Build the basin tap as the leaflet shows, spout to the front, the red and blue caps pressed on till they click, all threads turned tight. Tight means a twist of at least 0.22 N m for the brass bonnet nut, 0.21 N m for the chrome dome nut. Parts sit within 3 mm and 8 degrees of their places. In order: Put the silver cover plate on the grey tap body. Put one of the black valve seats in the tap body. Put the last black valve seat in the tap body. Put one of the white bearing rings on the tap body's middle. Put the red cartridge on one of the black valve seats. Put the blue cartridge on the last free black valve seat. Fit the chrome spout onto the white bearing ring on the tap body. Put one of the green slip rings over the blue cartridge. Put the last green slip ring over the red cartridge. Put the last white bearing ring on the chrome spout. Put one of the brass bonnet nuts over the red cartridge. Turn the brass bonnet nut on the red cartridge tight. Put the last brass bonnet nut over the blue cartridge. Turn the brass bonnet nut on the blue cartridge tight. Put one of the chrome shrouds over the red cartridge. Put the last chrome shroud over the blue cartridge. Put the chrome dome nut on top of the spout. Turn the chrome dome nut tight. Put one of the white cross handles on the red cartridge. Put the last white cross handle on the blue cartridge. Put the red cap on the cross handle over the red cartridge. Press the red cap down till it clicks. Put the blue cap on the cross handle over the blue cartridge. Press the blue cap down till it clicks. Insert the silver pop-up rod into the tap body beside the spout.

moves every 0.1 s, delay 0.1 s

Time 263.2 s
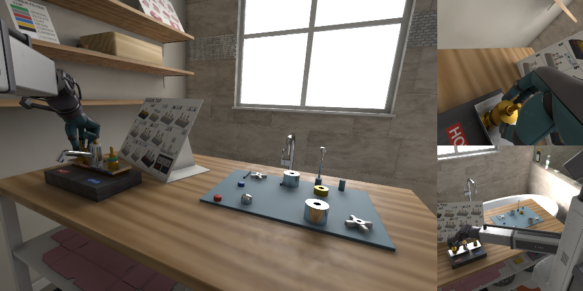C513 R393544420500600500496500600027t510526621i525568623m504567622r492528565l483531557e406492369

R500499500500520500500r500501498
R500499501500521500500
Rt519546472i492474490m498478489
R500499500500504500500
R500499500t523546471m500479490
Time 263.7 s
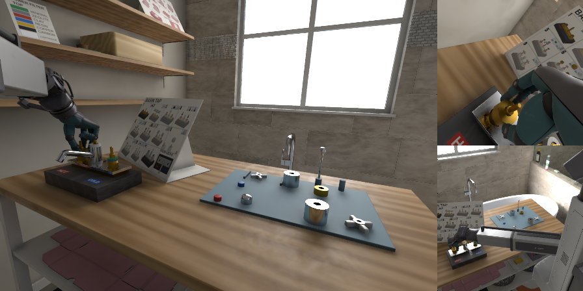C513 R393544420500600500519500598026t506527620i523568623m503566621r492529564l483531556e401492369

Ri500472491m503484493
Rm502488495
R494499502500500501500t509526490i503485497m499495498
Rt497499500i501501500m498500500r500499500
Rm499501500r500499500
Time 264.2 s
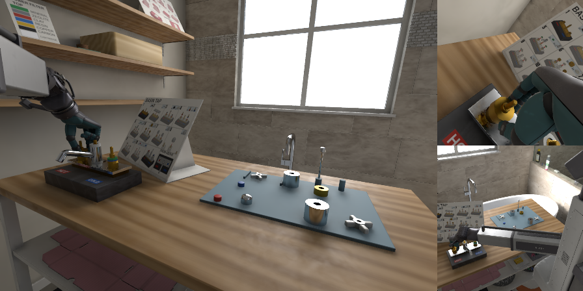C513 R394544420501600500520500598024t512527621i517570623m504561620r492529564l483531556e401492369

Rt499499500i500501500m500501500r500501500
Rm500500499r500501500
Rt503501500i500501500
Rt504498499i500505500m500501499
Rt506493499i502509500m501509500r499500505l499501504
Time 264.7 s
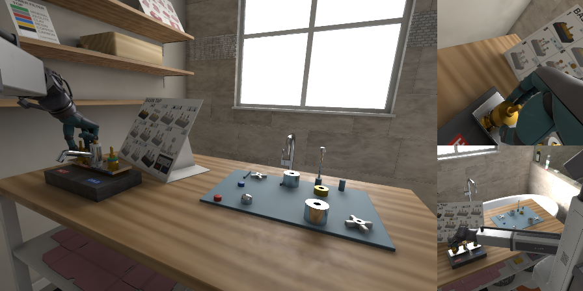C513 R392544421500600500520500598033t508522621i517572623m502567621r493529564l483531557e400492369

Rt507492500i504510500m501514501r499501510l499500506
Rt504496501i504506500m504513502l500500509
Rt501500501i504502500m503505501r499502507l500501507
Ri502499500m502499501r500502504l500501506
Ri501498500m500497500l500501502
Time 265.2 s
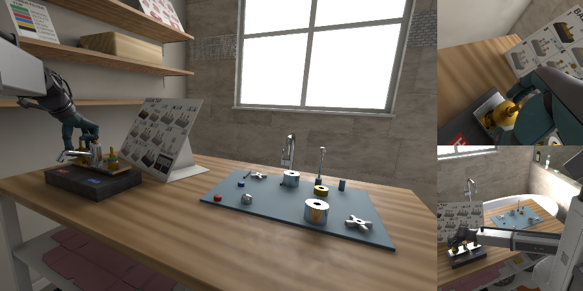C513 R392544420500600500520500598051t515516622i523582623m506581622r491530576l482532566e400492369

Ri501498500r500501502l500500502
Ri501497500l500500503
R501500500t500501500i500496500m500497500
Rt500502500i500497500m500499500
Rt501515498i499492500m500493499r500499497l501500498
Rt500501500i500499500m500499500r500499499l500500501
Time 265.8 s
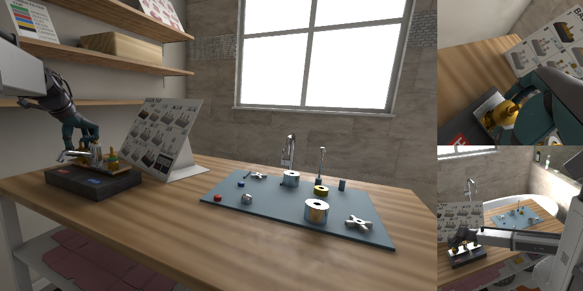C513 R392544420500600500520500598044t515518622i524577623m506577622r491532579l482532570e400492369

Rt500505499i500496500m500496500l500500501
Rt500496501i500503500m500502501
Rt500497501i500497500m500498501
Ri500496500m500496500
Rt500499500i500496500
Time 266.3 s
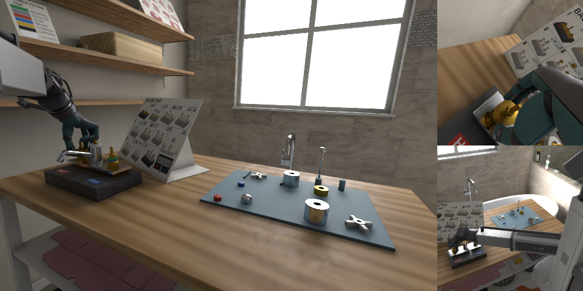C513 R392544420500600500520500598039t515520622i523573623m506573623r491531578l482532570e400492369

Ri500496500m500495500
Ri500501500m500495500
Rt500506499i500498499m500499499
Rt501518496i499492499m500493497r500499497l501500498
Rt503530490i498485497m500486494r500499496l501499496
Rt504532488i498483496m500483494r500499496l502499496
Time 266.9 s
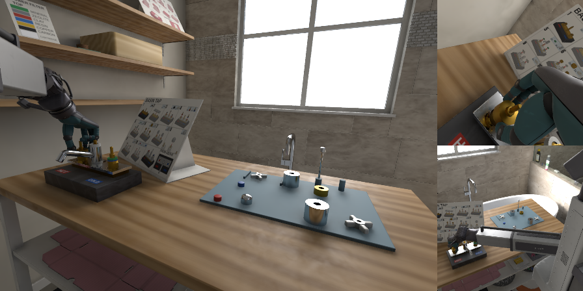C513 R392544420500600500520500598030t515524621i523569623m506569622r491530576l482531568e400492369

Rt504532487i498481495m499482493r500499496l502499496
Rm499482493r500499496l501500496
Rt504534486i497481495m499481493r500499496l501499496
R501499500500505500500t505537483i497479494m500480491r500499496l501500496
R501499501500512500500r500499496
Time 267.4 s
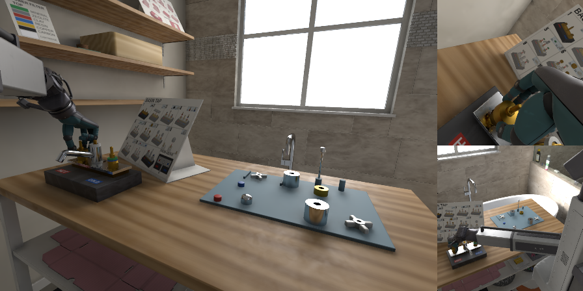C513 R392544420500600500522500597029t514525621i524568623m505569623r492529571l484530561e400492369

R500500501500516500500r500499496l500500498
R500500501500518500500t508537483r500499496l500500498
R501499501500515500500
Rt513537482m499478490r500500497l500501499
R501500500500502500500t515538482
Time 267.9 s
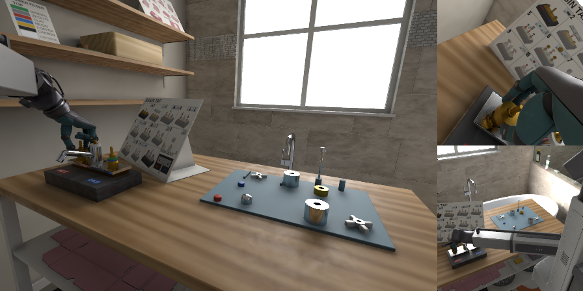C513 R392544421500600500545500589028t507525621i524566623m506569623r492528567l483530558e394492371

hold
Rt517538482r500501498
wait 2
R500500500t517538482r500500498
hold
Rt518538481i496480494
hold
Rt519539481
R500500501500503500500
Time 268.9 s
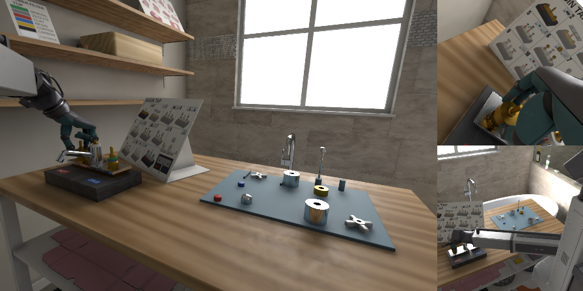C513 R391545421500600500545500589028t519526621i523567623m505569623r492528565l483531557e393492371

R501500500500509500500t507536483
R501500499499514500500t491522489i498483495m501480492
R499499497499511500500t490505499i499485495m500481492
Rt492505500i499481495m499479492
Rt492506498i498480494m499478491
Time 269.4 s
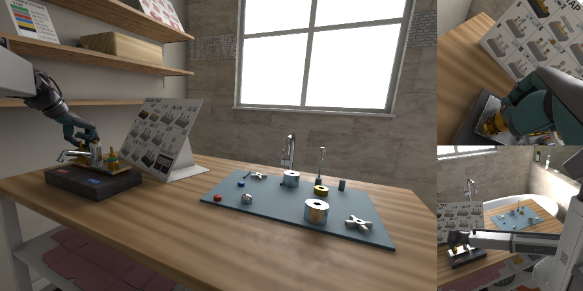C513 R392544422501600500558500582000t528555610i523561622m504565622r492528565l483531557e390492374

Rt493508497i497479493m501477490
R500500494t495509496m503476490
R502501492t495502501i498484495m503481492r500501502l501500503
R503501491t492489507i499494498m503490496r500500503l501499507
Rt490475510i500504500m502501499r499501508l499501509
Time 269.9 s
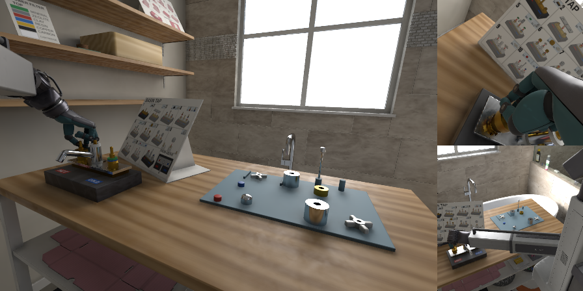C513 R392544422501600500557499582000t529555612i524561623m506565624r492529567l484531559e390491374

Rt488468511i500508500m500506499l499502511
Rt485457511i500510500m500509498r499501504l499502508
Rt481448510i500511500m500512498r500501503l500500504
R503503494t478442507i500509500m500509500r500501503l500501502
Rt474443504m500504501l500501502
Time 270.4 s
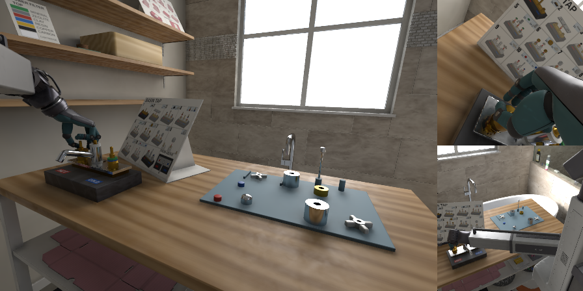C513 R392543422500600500558500581026t529535617i524574623m506577622r492530576l482532569e390491373

Rt485482499m500500501
Rt501513501
Rt507522502
Rt507516501
Rt504508500
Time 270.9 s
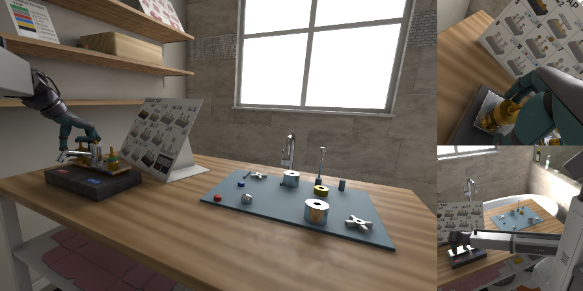C513 R392545420501600500558500581051t512512622i524578623m506579623r491531578l481533570e390492372

hold
hold
hold
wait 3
R501497500
R501492500
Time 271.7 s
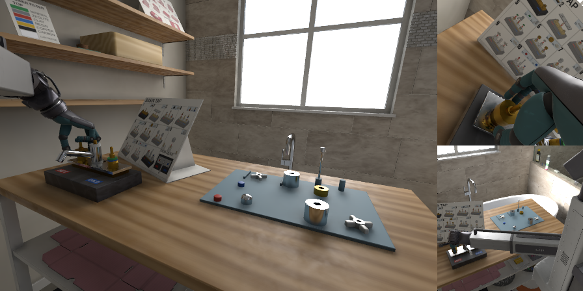C513 R392544420501600500558500581046t515517622i524578623m506579623r491531578l481533570e390491373

R502481500
R502471501t500499500m500499500
R504463501t500506499i499496500m500496499r500500498l501499499
R506458500500501501500t500499500i500501500m500501500r500501500l501500501
R508453499500502501500t500499500m500502500r500500501
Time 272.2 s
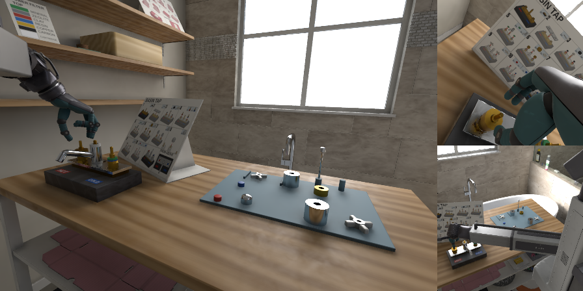C513 R393528420500600500559500581042t515519621i523576623m506577623r492531577l482532570e391477372

R511450499500503500500r500500501
R518450499500504500500t500499500
R526455498500504500500r500500499
R537466497500504500500
R547478495500503500500
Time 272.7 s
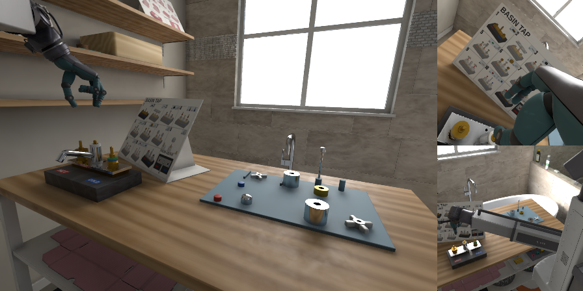C513 R404503419499600500564500577047t515517622i524579623m506579623r492532579l482532571e400457372

R553490494500503500500
R555498494500503499500
R555501495499503499500
R555501494499503500500
R555500494500504500500
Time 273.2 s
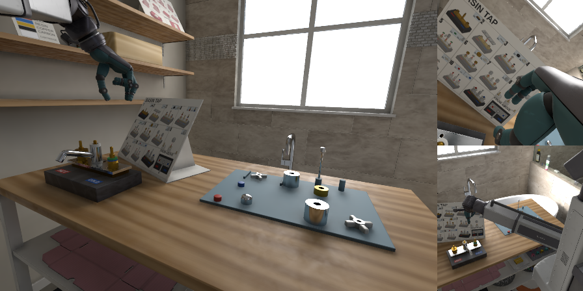C513 R430501415500600499567501574047t515517622i524579623m506579623r492532578l482532571e419455368

R554500494
R554500494500503499500
R555500494500504499500
R555500494500504500500
R555500494500503500500
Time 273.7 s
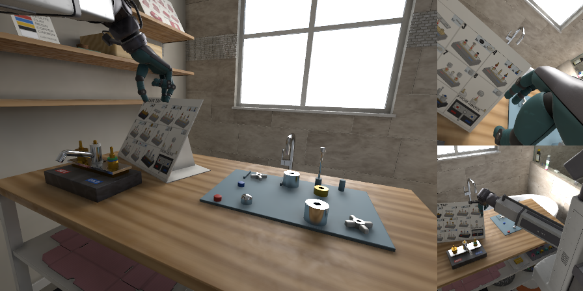C513 R463501411499600500572501569047t515517622i524579623m506579623r492532578l482532571e447455364

R554500494500503499500
R555501494500503499500
R555501494500503500500
R555500493500503500500
R554500494500503499500
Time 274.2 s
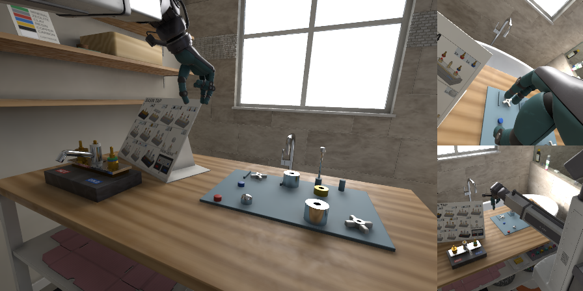C513 R492501407499600500576501565047t515517622i524579623m506579623r492532578l482532571e470456361

R554500494500504499500
R555500494500504500500
R555500493500503500500
R555501493500503499500
R554501493500503499500
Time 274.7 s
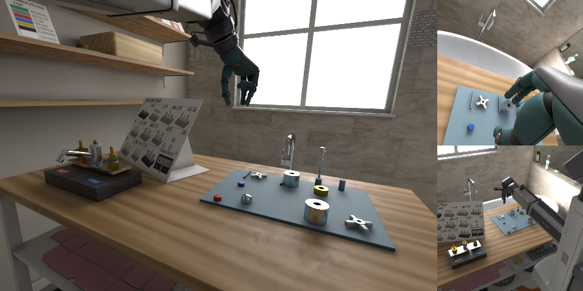C513 R521501403499600499580501560047t515517622i524579623m506579623r492532578l482532571e494456360

R554500494500503499500
R555500494500504500500
R555501494500504500500
R554501494500503499500
R554502493500503499500
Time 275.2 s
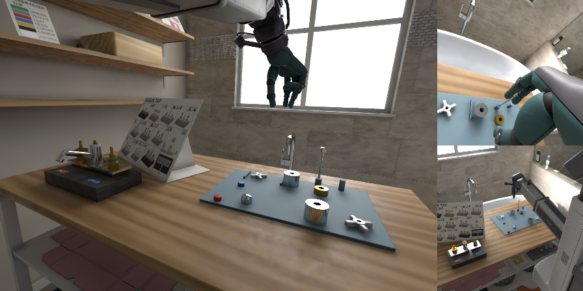C513 R548502399499600499583501556047t515517622i524579623m506579623r492532578l482532571e513455359

R552506493500503499500
R548517494500504500500
R540529495501504500500
R528542497501504499500
R515549498500504499500
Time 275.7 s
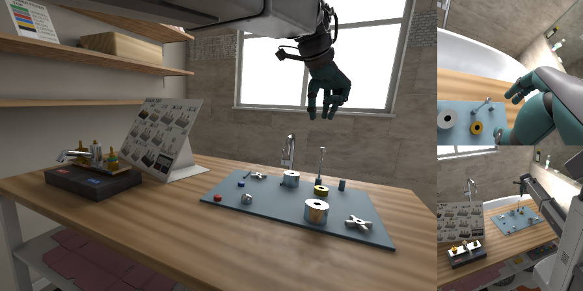C513 R574514395499600500587501550047t515517622i524579623m506579623r492532578l482532571e537466358

R508552499
R506553499500503500500
R506553499500504500500
R506552500500503500500
R504549500500502500500
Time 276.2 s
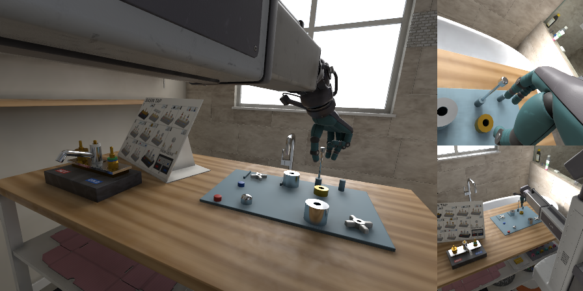C513 R577543395499600500590501545047t515517622i524579623m506579623r492532578l482532571e540491359

R503541499
R502524499
R501507500
hold
hold
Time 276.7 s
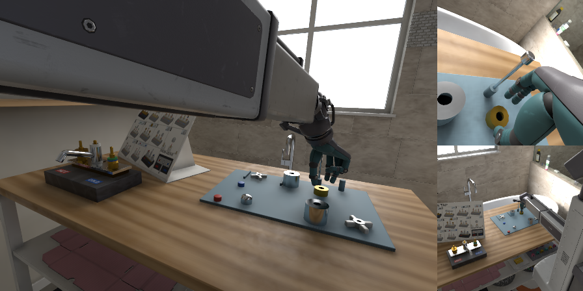C513 R578555394499600500590501544047t515517622i524579623m506579623r492532578l482532571e540501359

hold
hold
R500508499500501500500
R500515499
R500514500
R500510500
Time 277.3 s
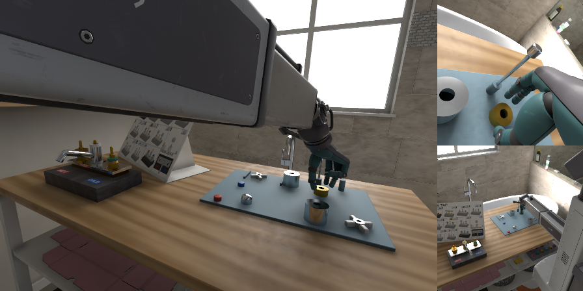C513 R578559394499600500590501543047t515517622i524579623m506579623r492532578l482532571e540504359

R500508499
R501506500
R501503500
hold
Rt500501500i500498500m500498500
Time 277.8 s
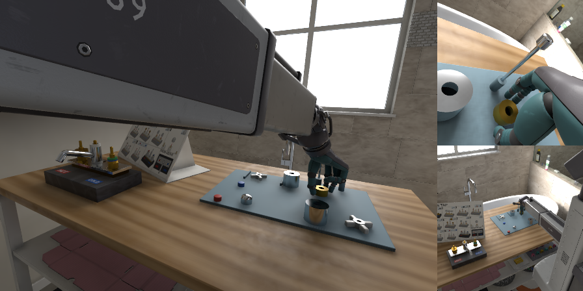C513 R578562394499600500590501543047t515517622i524579623m506579623r492532578l482532571e540507359

Rt500504500i500495500m500495500
hold
Rt500504500i500495500m500495500
Rt500503500m500495500
Rt500503500i500497500m500495500
Rt500503500i500497500m501500500
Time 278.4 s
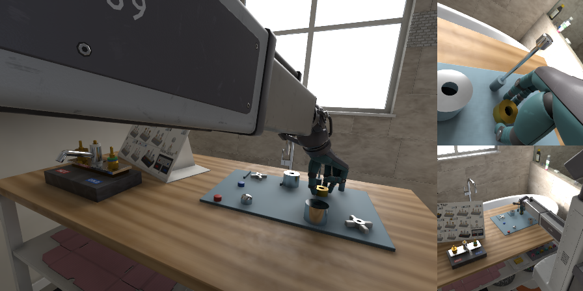C513 R578562394499600500590501543035t515522622i524572623m506572623r492532578l482532571e540507359

Rt500499500i500497500m500501500
Rt500501500i500501500m500499500
Rt500506499i499499500m500495499r500499498l500500499
Rt501510498i499497500m500494499r500499496l501499496
Rt501507499i500497500
R501499500t501508498i500497499r500499496l502499496
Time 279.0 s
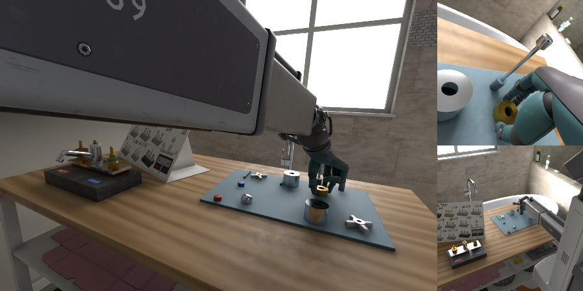C513 R578562394499600500590501543032t515523622i523571623m507571623r492531576l482532568e540507359

R501496500t500510497i500496499m500494498r500499496l502500496
R499492500500499500500t500511497r500499496l501500496
R492485500500497500500t500512497i499495499m499492497r500499496l501499496
R483479501500495500500m499492498r500499496l501499496
R472474501500491500500t501513497i499494500r500499496l501500496
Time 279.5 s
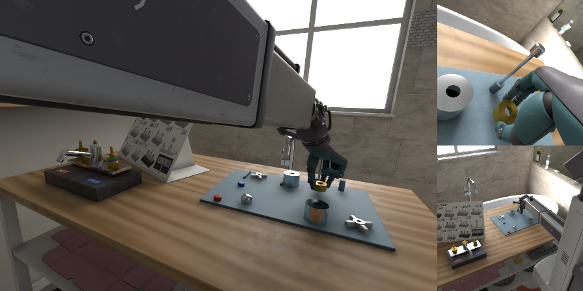C513 R574556394499600500588501547031t515524622i524570622m506570623r492529570l484530561e537501358

R462470501500488500500t501515496i499494499m500491497r500499496
R458470501500487500500t501516496i499492499m500490497r500499496l500500498
R458469502500487500500r500500496l500500499
R458469502500487501500
R457470502500487501500
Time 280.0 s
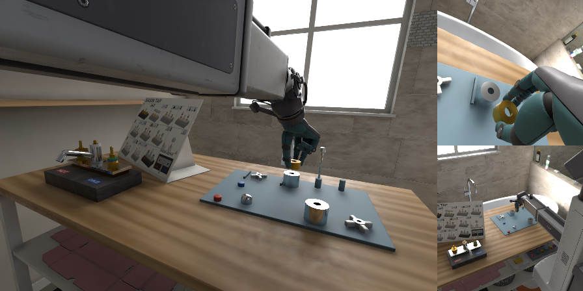C513 R554541396500600500577500564031t515524622i523569623m506570623r492528566l484531557e524490354

R456471502500486500500
R456474502500486501500
R453479502500487501500
R451485502500486501500i500493499r500501497
R450491502500486501500
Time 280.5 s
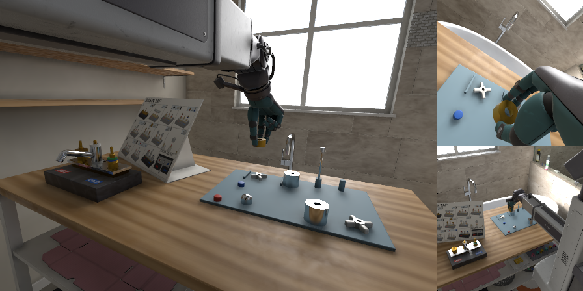C513 R526526397500600500556500583031t515524622i524569623m506570623r492529565l483531557e503477349

R449496503500487501500
R448498503500487501500
R448499502500486501500
R448500502500486501500
R448500503500487500500
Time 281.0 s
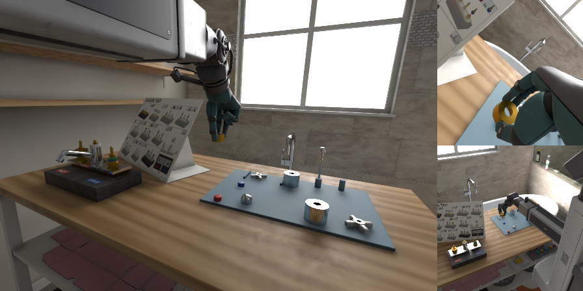C513 R497525399500600499533501595031t515524622i524569623m506570623r493529564l483531556e484476347

R448500503500487501500
R448500502500487501500
R449500502500487501500
R448501503500486501500
R449502503500486501500
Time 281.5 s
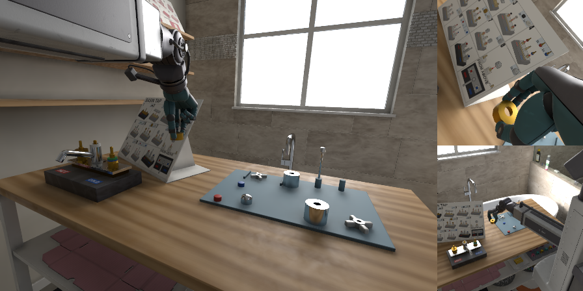C513 R471525400500600499511501599031t515524622i524569623m506570623r493529564l483531556e470476347

R449502502500487501500
R449502502500487501500
R448503503500487501500
R448503503500487501500
R450504502500487501500
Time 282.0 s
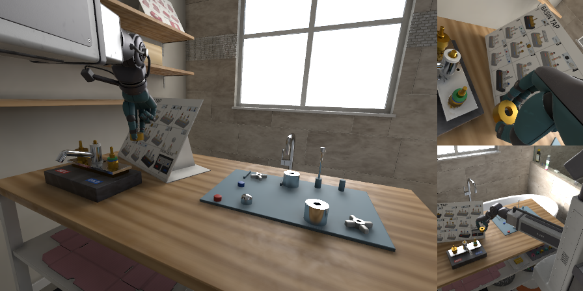C513 R439527402501600499484501599031t515524622i524569623m506570623r493529564l483531556e448477350

R460507502500489501500
R471510502500492501500
R485508501500496501500
hold
hold
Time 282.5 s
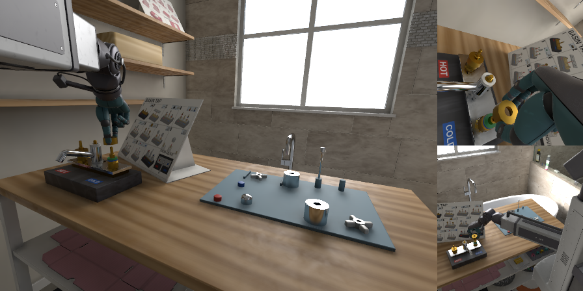C513 R425530403500600499472501596031t515524622i524569623m506570623r493529564l483531556e440480352

hold
hold
hold
R502499501
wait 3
R502502500
